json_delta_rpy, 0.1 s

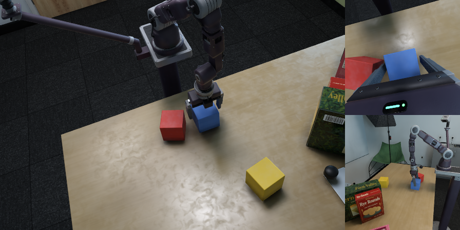R 345 46 69, -21 2 -98, 1 100 2, 110. Camera 1101 -191 1041, -63 9 -77, 32 94 -15

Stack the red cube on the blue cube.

{"arm": {"position": {"x": -0.2, "y": 0.0, "z": 3.6}}}
